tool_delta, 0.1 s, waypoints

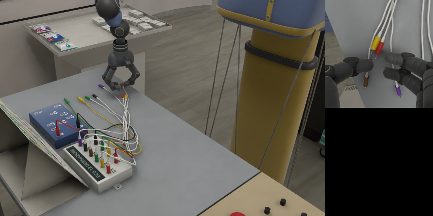R -148 792 1396, 0 100 0, -91 0 -42, 17, tips 0 -21 158, 15 19 160, -15 19 160. Base. Camera 836, 2 54 84, 100 -3 0

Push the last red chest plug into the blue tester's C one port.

R507498525500500501501t500500500i500500500m500501500 B500501500
